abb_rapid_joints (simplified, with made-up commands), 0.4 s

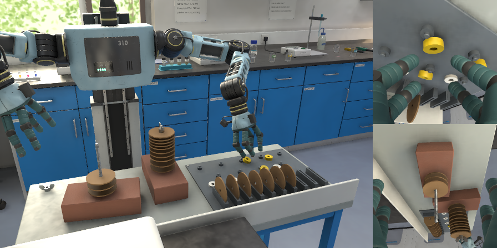R joints 119 55 -116 91 -57 73 38, 522 -230 224, 7 37 -93, -99 17 0, 112, tips 19 -66 131, 19 66 131, -19 66 131, -19 -66 131. L joints 30 81 -47 117 51 -67 -18, 468 401 50, 39 19 -90, -50 86 -4, 35, tips 18 25 131, 19 -26 131, -19 -25 131, -19 25 131. Torso joints 679. Base. Camera 1255 -88 534, -87 28 -39, 31 95 0
T_ROB_R: MoveAbsJ [118.6,55.5,-116.5,90.9,-57.2,73.0,38.1], v10, fine, tool0;
T_ROB_R: g_MoveTo 111.7;
T_ROB_R: Set_thumb [18.6,-65.9,131.1];
T_ROB_R: Set_index [18.6,65.8,131.2];
T_ROB_R: Set_middle [-18.6,65.7,131.2];
T_ROB_R: Set_ring [-18.6,-65.7,131.2];
T_ROB_L: MoveAbsJ [29.7,81.0,-47.0,117.0,50.9,-66.8,-18.0], v10, fine, tool0;
T_ROB_L: g_MoveTo 34.7;
T_ROB_L: Set_thumb [18.4,25.4,130.7];
T_ROB_L: Set_index [18.6,-25.5,131.3];
T_ROB_L: Set_middle [-18.6,-25.1,131.0];
T_ROB_L: Set_ring [-18.6,25.2,130.8];
Set_torso [679.3];
Set_base [0.0,0.0,0.0];

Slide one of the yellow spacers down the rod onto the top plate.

T_ROB_R: Set_thumb [18.6,-65.8,131.2];
T_ROB_R: Set_index [18.6,65.7,131.2];
T_ROB_L: MoveAbsJ [35.1,72.4,-49.3,112.5,47.6,-81.3,-3.9], v100, fine, tool0;
T_ROB_L: g_MoveTo 34.8;
T_ROB_L: Set_thumb [18.4,24.7,130.5];
T_ROB_L: Set_index [18.6,-25.5,131.2];
T_ROB_L: Set_middle [-18.6,-24.8,130.8];
T_ROB_L: Set_ring [-18.6,25.0,130.7];
Set_base [0.1,0.0,0.0];
